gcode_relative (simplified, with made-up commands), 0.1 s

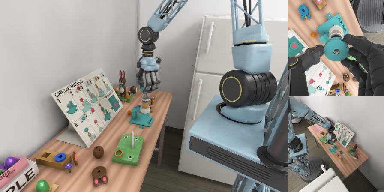R 526 -43 230, 0 2 -100, -96 28 0, 51, tips 0 -37 176, 30 24 178, 0 37 178, -30 24 178. Base. Camera 54 672 603, 50 -74 -45, -82 -57 3

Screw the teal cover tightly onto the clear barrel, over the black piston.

G91 G1 X0.7 Y-0.2 Z-8.5 A0.0 B0.0 C0.0 S36.6
